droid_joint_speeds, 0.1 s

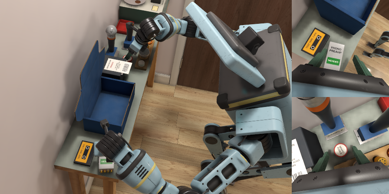R joints 110 34 -57 98 -127 102 61, 647 -214 47, 42 -9 -90, -20 -98 0, 73. L joints 100 52 -35 86 -91 102 -46, 594 347 59, 12 -42 -90, -96 -27 0, 83. Torso joints 216. Base. Camera 426 944 1093, 7 -65 -76, -98 -19 7

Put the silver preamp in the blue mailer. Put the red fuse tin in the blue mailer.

[-0.02, 0.00, -0.01, 0.02, -0.01, -0.01, 0.02, 0.34, -0.01, 0.00, 0.00, -0.01, -0.01, -0.01, -0.02, 0.25, 0.000, 0.000, 0.000, 0.00]
